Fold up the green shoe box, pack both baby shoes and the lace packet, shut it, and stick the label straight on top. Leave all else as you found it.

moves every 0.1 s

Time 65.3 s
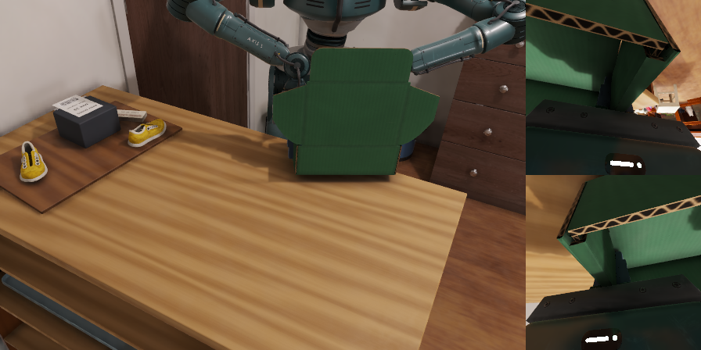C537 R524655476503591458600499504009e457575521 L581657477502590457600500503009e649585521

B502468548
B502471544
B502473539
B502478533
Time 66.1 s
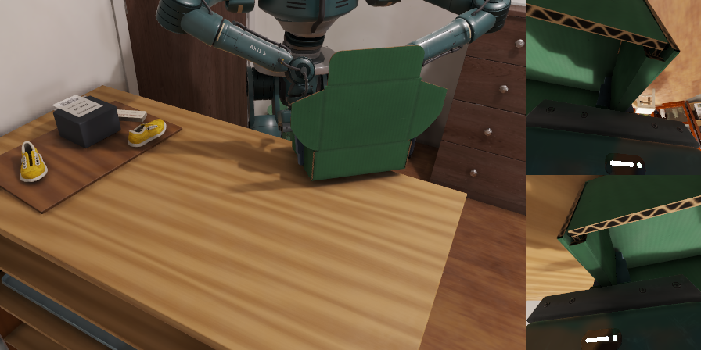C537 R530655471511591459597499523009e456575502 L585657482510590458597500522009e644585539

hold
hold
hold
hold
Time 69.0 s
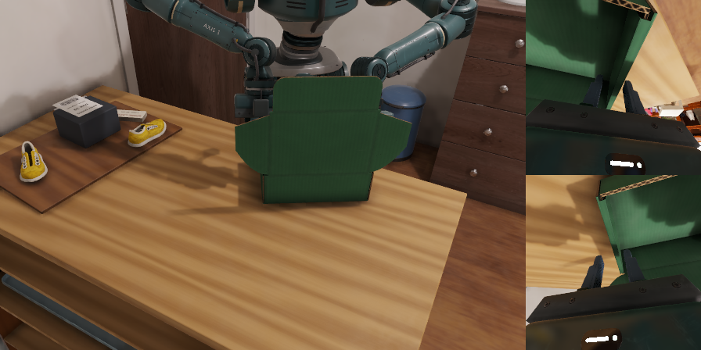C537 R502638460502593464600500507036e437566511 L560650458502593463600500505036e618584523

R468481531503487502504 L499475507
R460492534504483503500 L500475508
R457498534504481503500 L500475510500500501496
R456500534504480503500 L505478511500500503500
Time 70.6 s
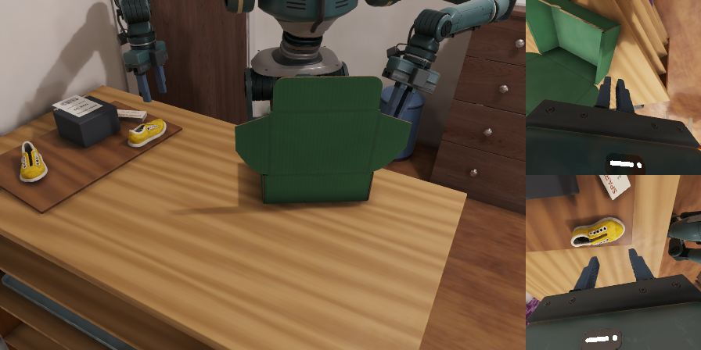C537 R430634517510599491541504591053e406589592 L577628474466588466592538508010e649580543

R454499533503480503504e510505533 L513492509501499509500
R454500532503481503500e510502529 L513492510500499509500
R455504531503482503500e509496526 L514492509500500510496
R467517523503486503500 L514492509501500509500
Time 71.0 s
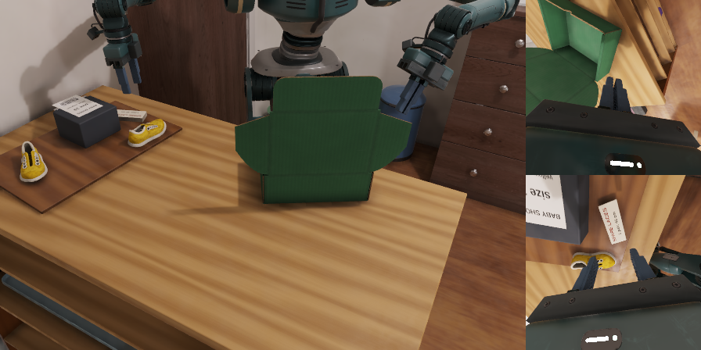C537 R412635531507600498516501599057e410590605 L582624478455583467586551509003e656581552

R479532515502491503500 L514493509501499509495
R491542506 L513492509501499509500
R497543502e502506502 L512493509500499509500
R500527500 L508495506500500506500
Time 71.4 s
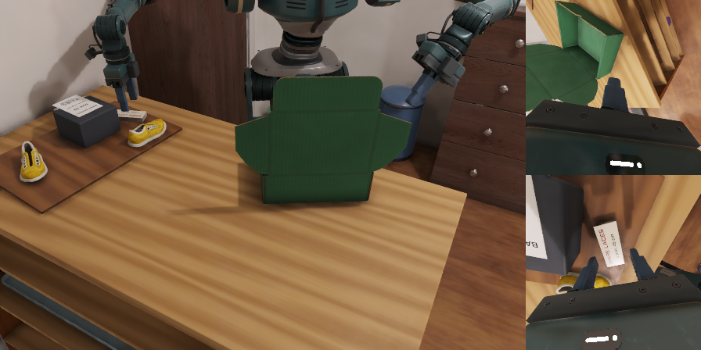C537 R409652533505600500511500599057e412590608 L588621481445577467579561511000e661583560

R500510500
R500501500500500500500
hold
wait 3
R500499500 L499499501
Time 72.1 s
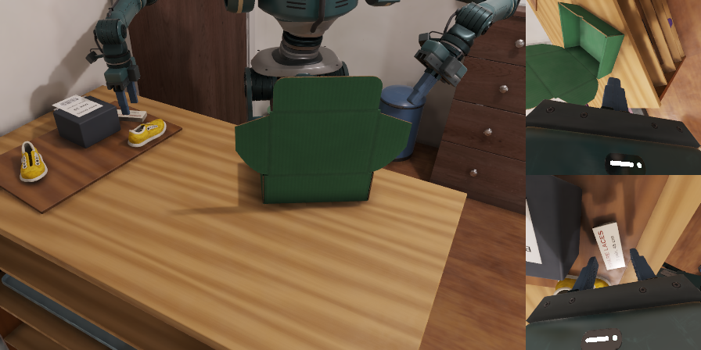C537 R409653533505600499511500599057e412591608 L588621481445576467578561511000e662583561

hold
hold
hold
R498509500
R496516499
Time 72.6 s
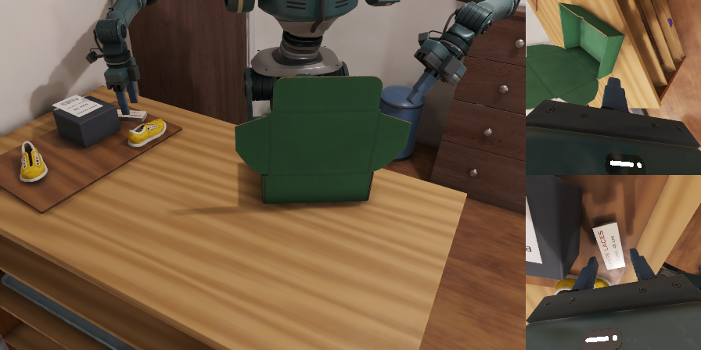C537 R409652533505600499511500599057e412591608 L588621482445576467578561510000e662583561

R496517499
R499512499500499500500
R500507500
hold
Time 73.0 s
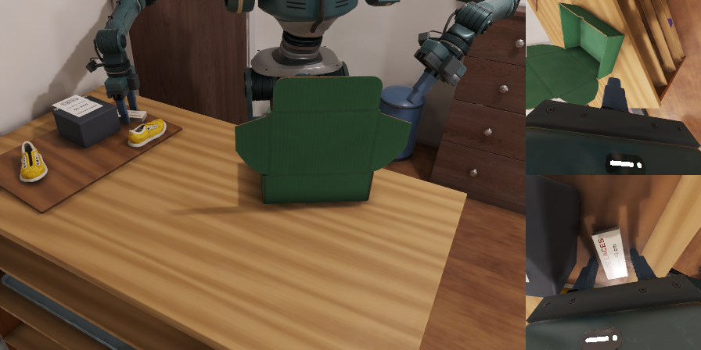C537 R407659533505600500510500599057e411591607 L588621482445576467578561510000e662583561

hold
R500500500500500500497
R500500500500500500496
R500500500500500500497
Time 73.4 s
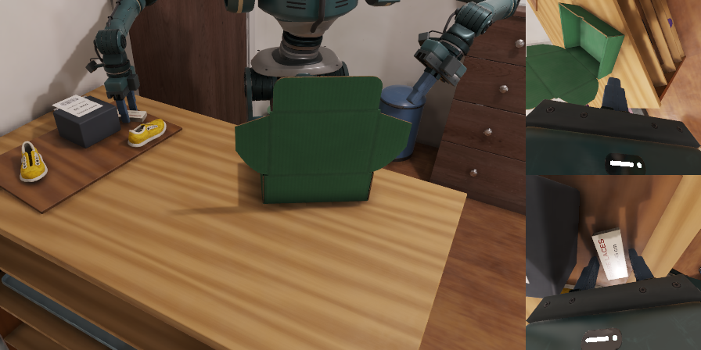C537 R407659533505600500510500599053e411591607 L588621482445576467578561510000e662583561

hold
R501500500500500500497
hold
R500500500500500500497
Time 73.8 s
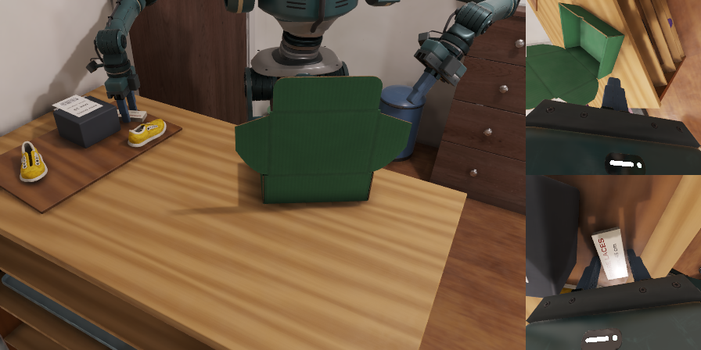C537 R408659533505600500510500599048e411591607 L588621482445576467578561510000e662583561

hold
R500500500500500500497
hold
R500500500500500500497
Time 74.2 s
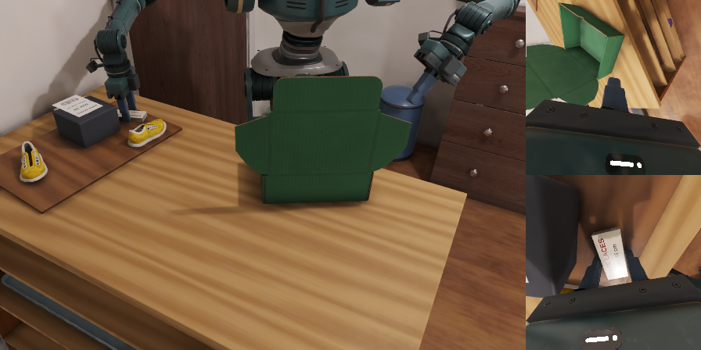C537 R408659533505600500510500599042e411591607 L588621482445576467578561510000e662583561

hold
R500500500500500500497
hold
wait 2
R500479500e501499503
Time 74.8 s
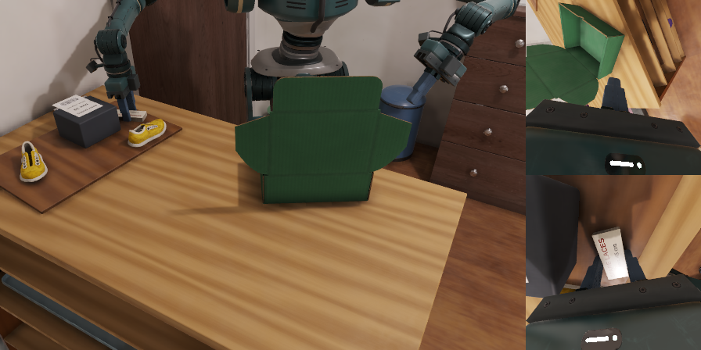C537 R408659533505600500510500599039e411591607 L588621482445576467578561510000e662583561

R500459499e501497504
R500449499e500495503
R501450499500501500500e499495500
R509455495500503500500e496494493
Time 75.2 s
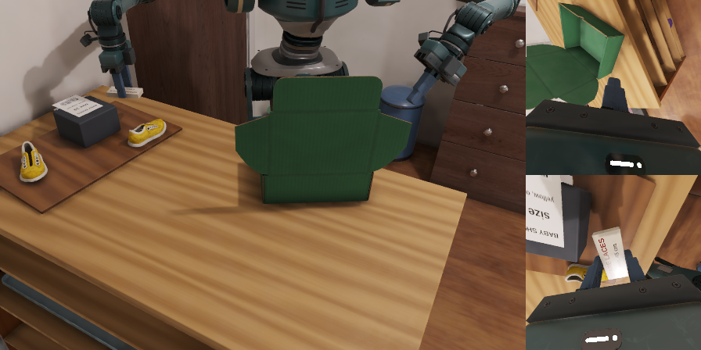C537 R408638532505600499511500599039e411589608 L588621482445576467578561510000e662583561

R520463489500507500500e493489487
R534479482501511500500e490485480
R544493476501514500500
R548501475500515500500
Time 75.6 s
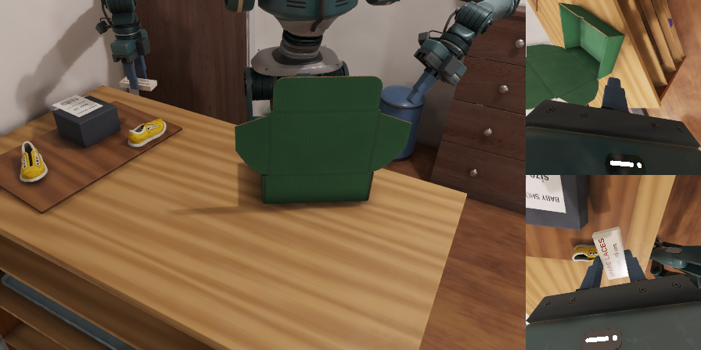C537 R423631524505600499527500596039e408584600 L588621482445576467578561510000e662582561

R549502474500516500500
R548502475500516500500
R548502474500516500500e493493451
R547502474500516500500e496493448
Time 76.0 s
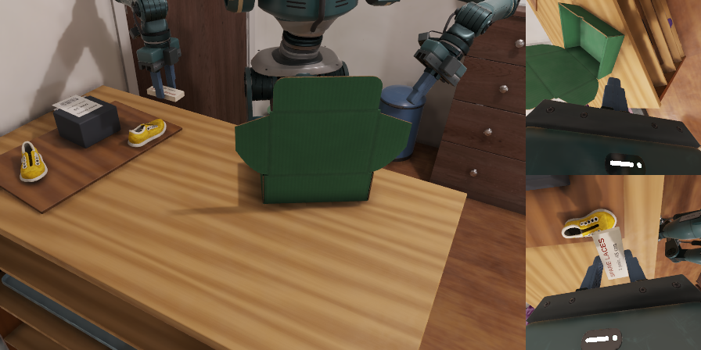C537 R443632513504600498548500588039e403581583 L588621482445577467578561510000e662583561

R547502474500516500500
R548502474500516500500
R548502474499517500500
R548502474499517500500
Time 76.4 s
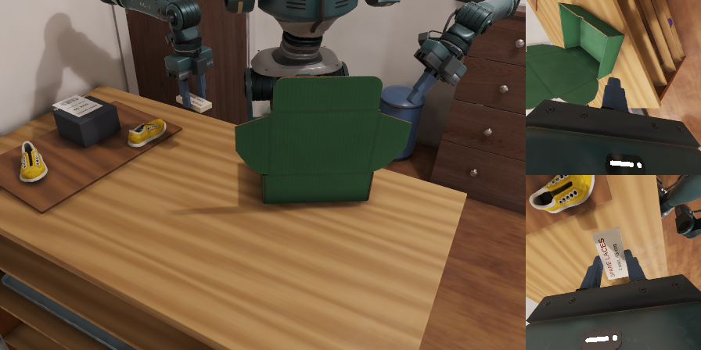C537 R463633502504600496567500575039e405576558 L588621482445577467578561510000e662583561

R548502475500516500500
R548501474500516500500
R548501474499516500500e530488447
R547502475499516500500e535489450
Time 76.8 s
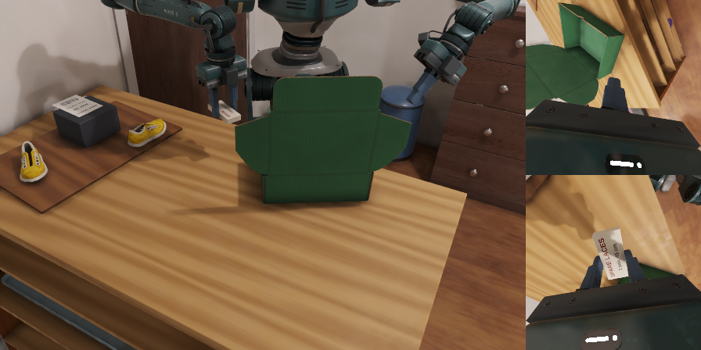C537 R483633491503600496582500558039e415572534 L588621482445577467578561511000e662583561

R547502474499516500500e538490454
R548502474499516500500
R548502474499515500500
R548501475500515500500
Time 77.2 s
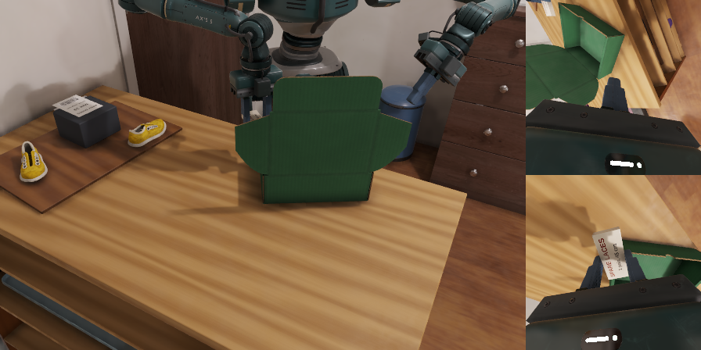C537 R502634480502600495593500538039e431569515 L588621482445577467578561511000e662583561

R548502474500516500500
R548502474499516500500
R548502474499516500500
R547502475499515500500e549500482
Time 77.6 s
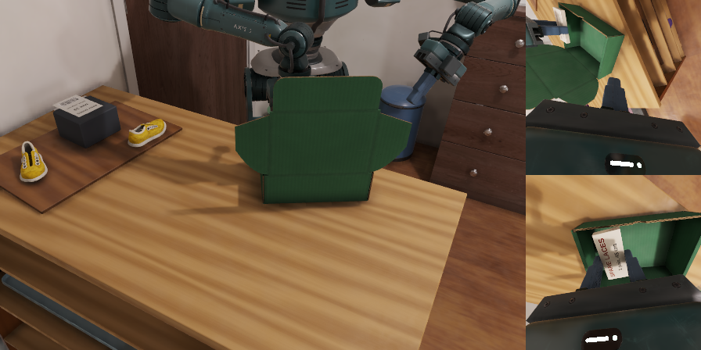C537 R520635471501600495598500518039e451569503 L588621482445577467578561511000e662583561

R544502476499514500500
R529501485499509500500
hold
R499499499
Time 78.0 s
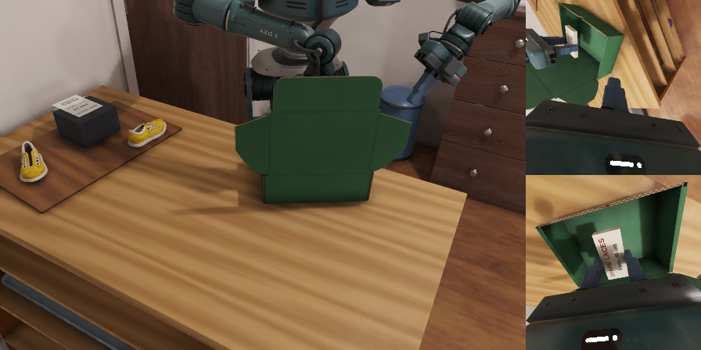C537 R532635464500600495600501505039e465570499 L588621482445576467578561510000e662583561

hold
R500500499
hold
R499509499
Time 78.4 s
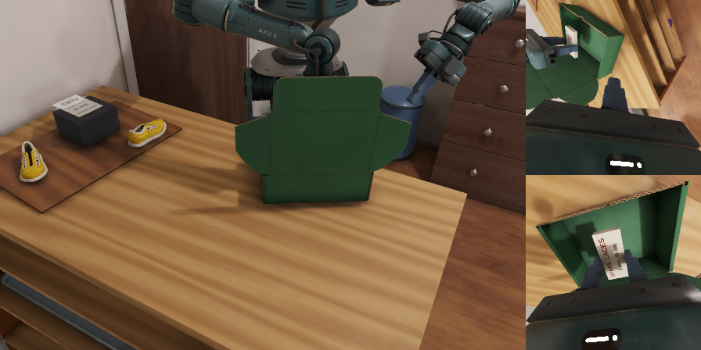C537 R532635464500600495600500505039e465570499 L588621482445576467578561510000e662583561

R499525499
R499536499
R500538499
R500534498e506516499
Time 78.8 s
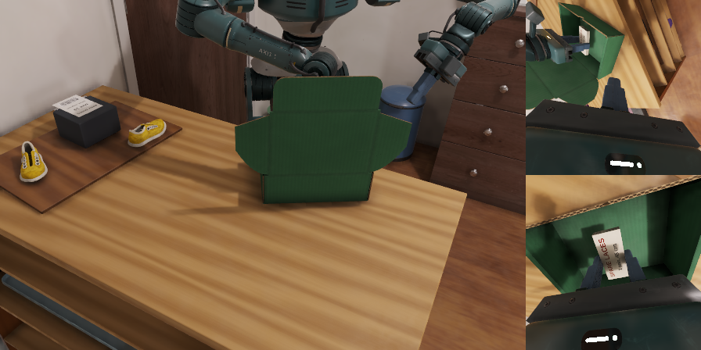C537 R532648463500600495600500505039e466576499 L588621482445577467578561511000e662583561

R500533498e505515500
R500528498e505512500
R500520499
R500511499500500500512
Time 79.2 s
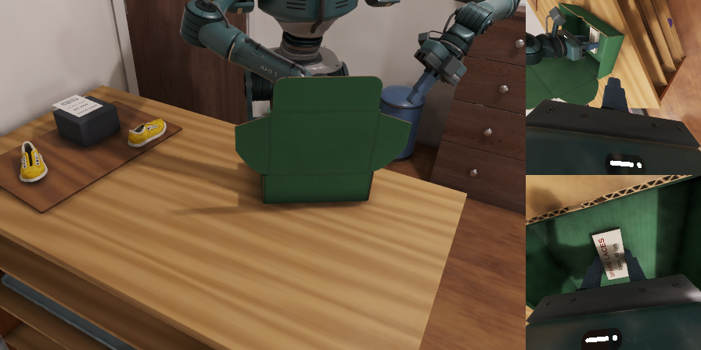C537 R532660463500600495600500505039e468581499 L588621482445576467578561510000e662583561

R500505499
hold
R500500500
hold
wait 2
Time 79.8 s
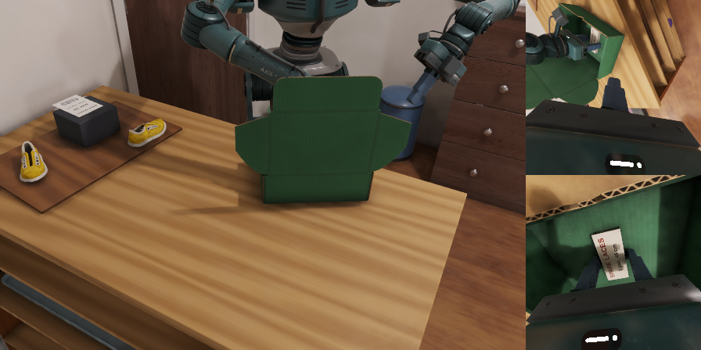C537 R532660463500600495600500505051e469582499 L588621482445576467578561510000e662583561

R500484500
R500469500
R500459501
R500458503
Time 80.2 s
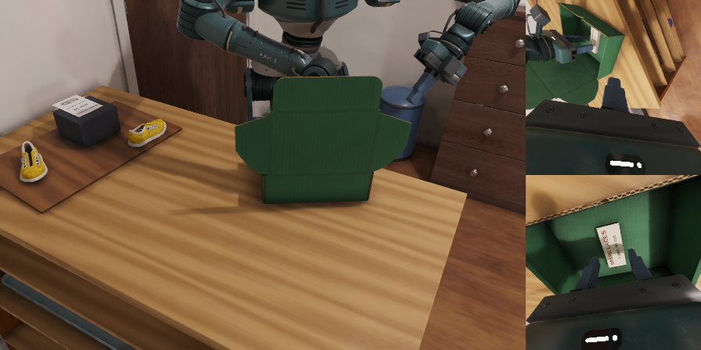C537 R532648463500600495600500505051e467578499 L588621482445576467578561510000e662583561

R498454506e491474502
R494453510500501500503e486473504
R479466515500504500500e474481507
R463483519500507500500e460489512
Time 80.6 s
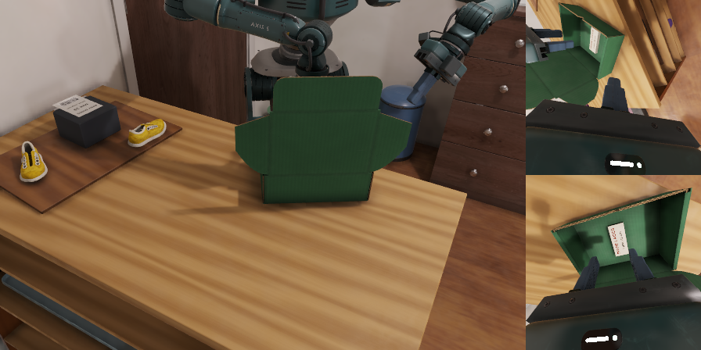C537 R528633467500600494600500503054e460568500 L588621482445576467578561510000e662583561

R453495521501509500500 L500500500
R451499522501509500503
R450501522501509500500
R450502522500508500500
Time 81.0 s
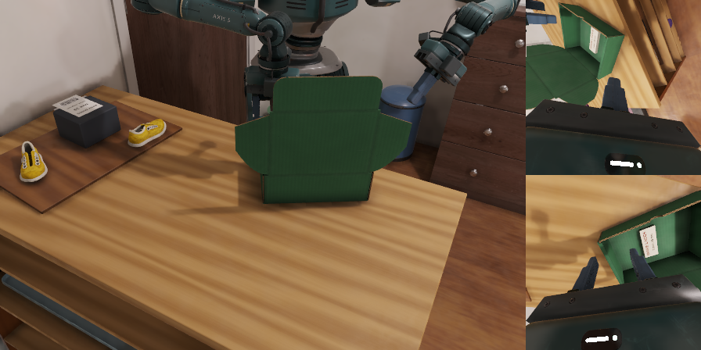C537 R506631477500600494599500489057e440567509 L588621482445576467578561510000e662583561

R451502522500508500500
R450502522501509500504
R451502522501509501500e460502537
R451502522501509501500
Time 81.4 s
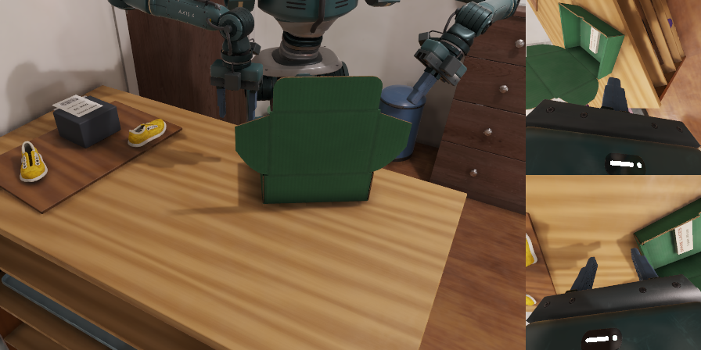C537 R486632487499600495597500477061e423569524 L588621482445576467578561510000e662583562

R451501522500509500500
R451501521500509500503
R451501521500509500500
R451501521501508501500
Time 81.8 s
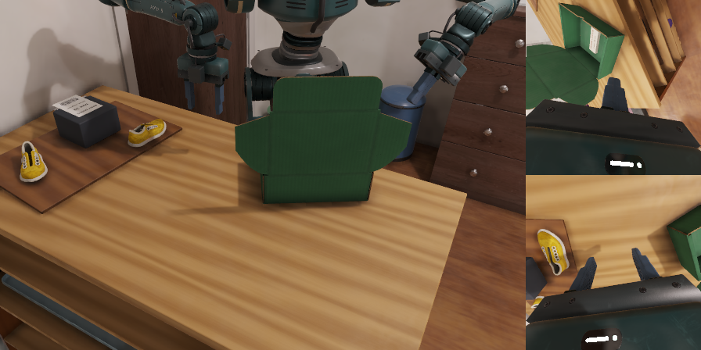C537 R465633496499600494593499464064e409573544 L588621482445576467578561510000e662583562

R451502522501508501500
R452502522501509500504
R452502521500509500500
R451502521500509500500e494515554
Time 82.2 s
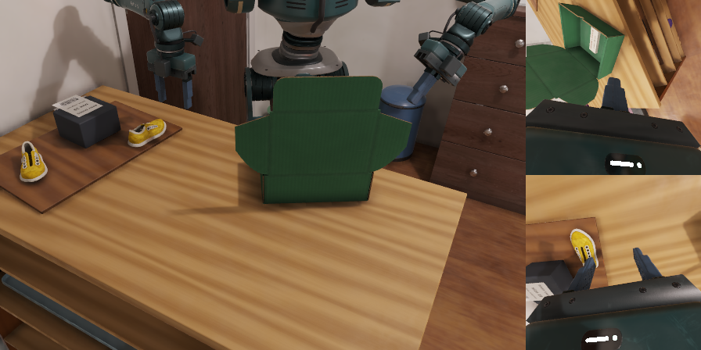C537 R445633505498600495588500453068e403578566 L588621482445576467578561510000e662583562

R452504521500508500500
R456509520500508500500
R469523514
R485533507500503501503
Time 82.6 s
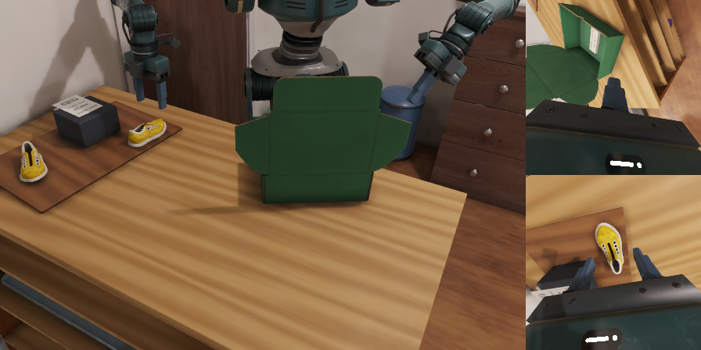C537 R430640512498600495584499445069e404582584 L588621482445576467578561510000e662583561

R496525502
R499510500
hold
hold
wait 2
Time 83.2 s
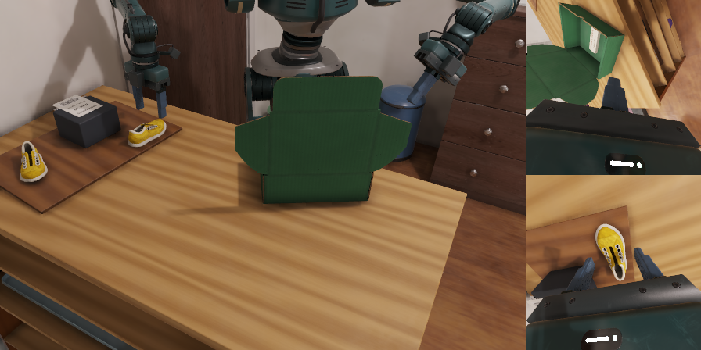C537 R429644512497600495583500444071e403581585 L588621482445576467578561510000e662583561

R493501489500499500500
R486503479
R485511478
R489519484500499500500
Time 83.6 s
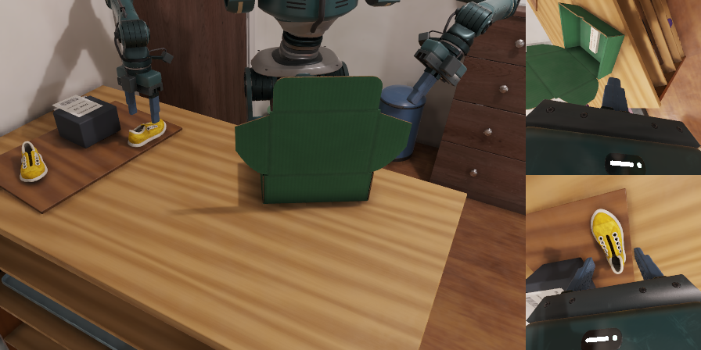C537 R425646506497600495584500445071e403580579 L588621482445576467578561510000e662583561

R493525492e500500489
R497528498e500500492
R499524500e500499494
R500517501e500499496
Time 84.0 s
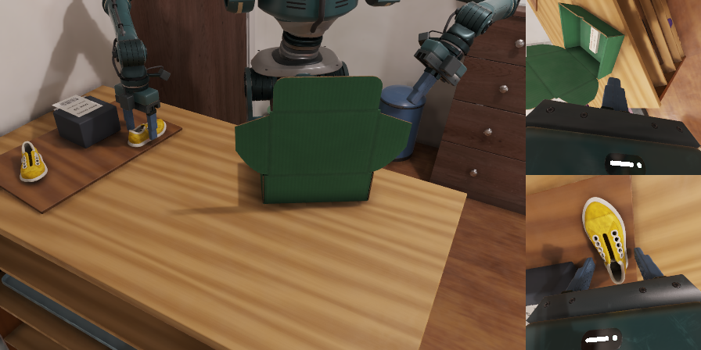C537 R423657504497600496584500446071e403580575 L588621482445576467578561510000e662583561

R500508500e500500498
Re500500499
hold
R500499500500500500497
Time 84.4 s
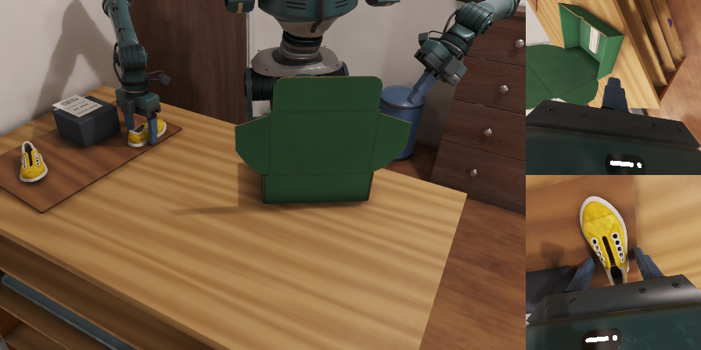C537 R423659504497600495584500446071e403580574 L588621482445576467578561510000e662583561

hold
R500500500500500500497
R500500500500500500497
hold
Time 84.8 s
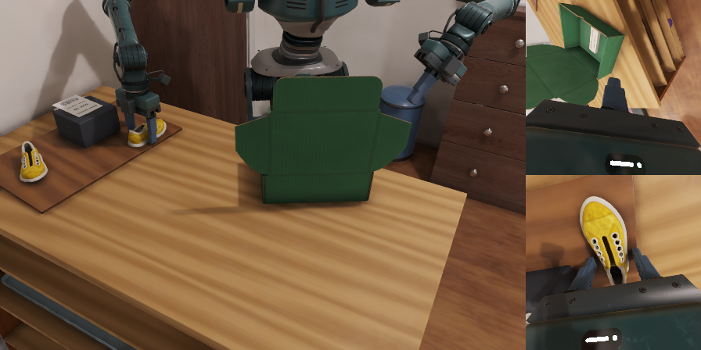C537 R423659504497600495584500446065e403580574 L588621482445576467578561510000e662583561

R500500500500500500497
hold
R500500500500500500497
hold
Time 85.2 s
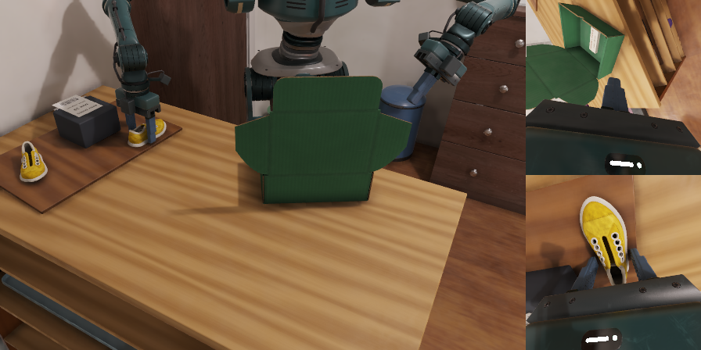C537 R423659504497600495584500446059e403580574 L588621482445576467578561510000e662583561

R500500500500500500497
hold
R500500500500500500497
hold
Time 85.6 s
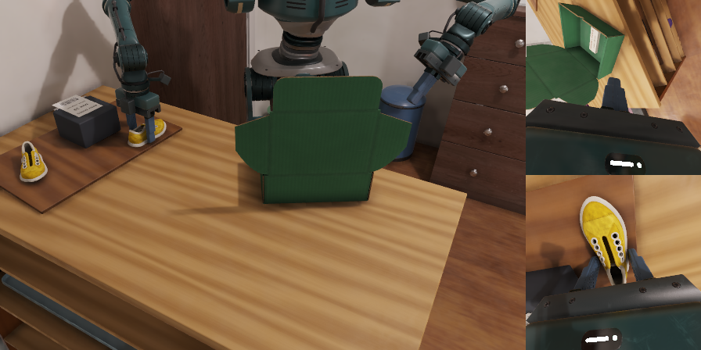C537 R423659504497600495584500446053e403580574 L588621482445576467578561510000e662583561

R500500500500500500497
hold
R500500500500500500497
hold
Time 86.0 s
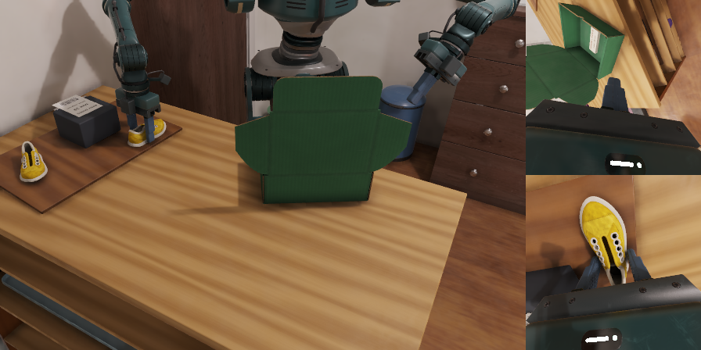C537 R423659504497600495584500446048e403580574 L588621482445576467578561510000e662583561

R500500500500500500497
hold
R500500500500500500497
hold
R500500500500500500497
hold
R500500500500500500497
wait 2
R501479500500500500497
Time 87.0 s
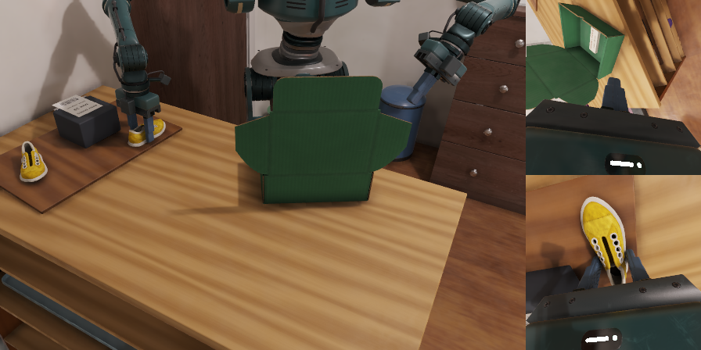C537 R423659504497600495584500446045e403580574 L588621482445576467578561510000e662583561

R501459500
R501448499e500504512
R502450499e501505504
R511455495501499500500e500503494
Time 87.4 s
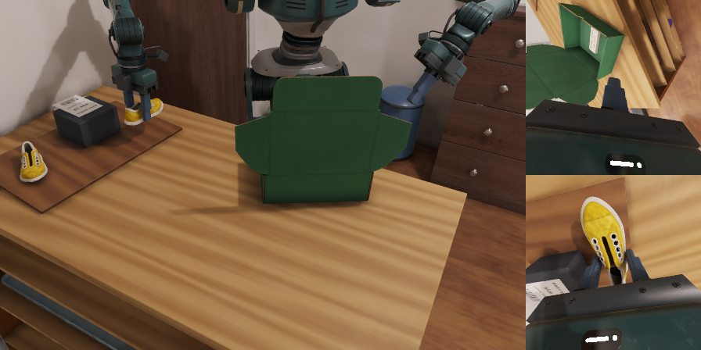C537 R423643504497600495584500446045e403581578 L588621482445576467578561510000e662583561

R523464491501497500500
R538480486501494500500
R547494482500493500500
R551502481500493500500
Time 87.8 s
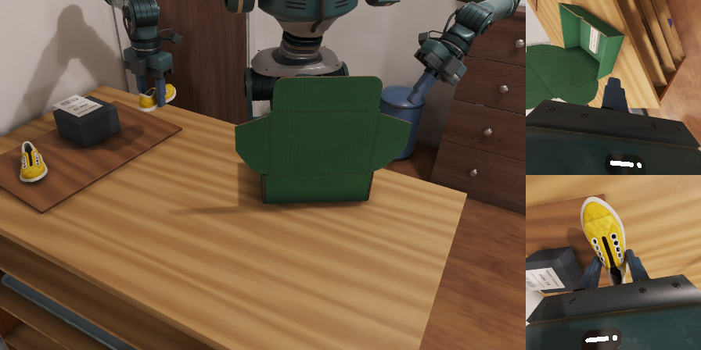C537 R437631498497600495588500452045e403578567 L588621482445577467578561510000e662583561

R552502481500493500500
R552502480500492500500
R552502480500492500500
R552502480500493500500
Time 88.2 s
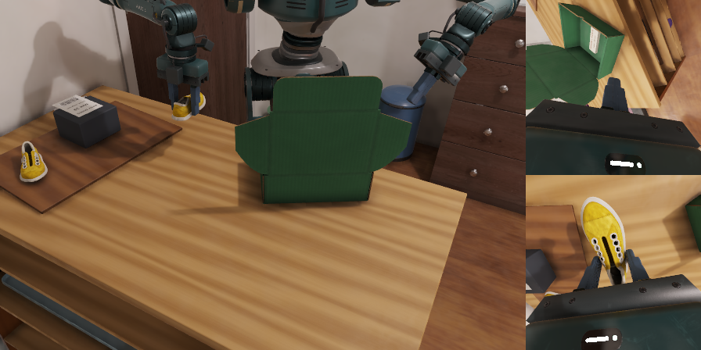C537 R459632490497600496592501462045e408573546 L588621482445577467578561510000e662583561

R551502481499493499500e525489454
R551502481499493499500e528488456
R551502481500493500500
R552502480500492500500
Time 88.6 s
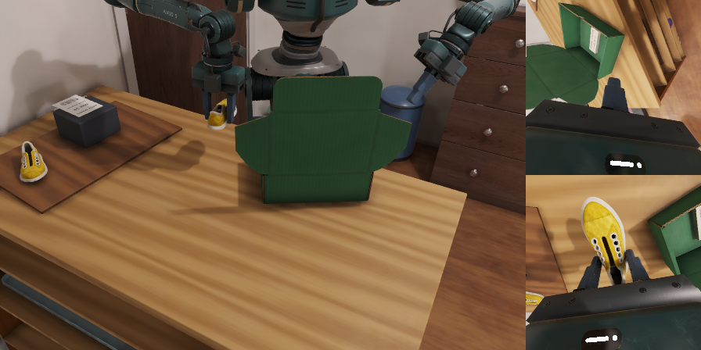C537 R478632483498600495595500470045e420569527 L588620482445577467578561510000e662583562

R552502480500492500500
R551502481499492499500e542497465
R551502481499493499500e543497469
R552502480499493500500e547498471
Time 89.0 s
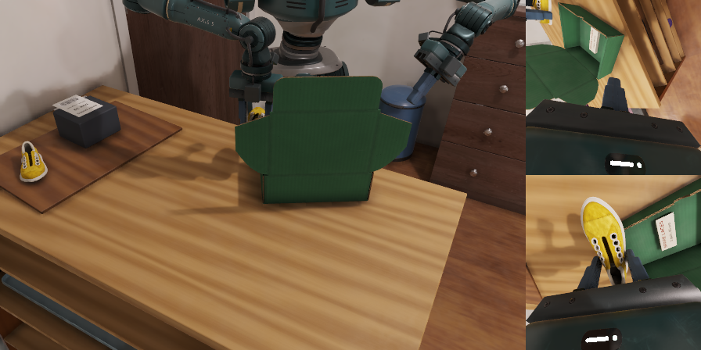C537 R502634473499600495598500482045e437568511 L588621482445577467578561511000e662583561

R552501480500492500500e549501474
R552502481500492500500e548502479
R551501481500493499500e550503482
R551502481499493499500e550504486
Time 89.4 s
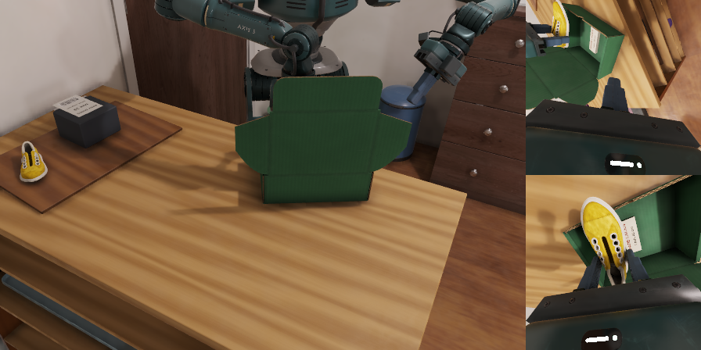C537 R523634465499600495600500493045e458568501 L588621482445577467578561511000e662583561

R552502480499492500500e555505489
R553502480499492500500e557507493
R549501482499493500500e555508497
R531500488e535505500
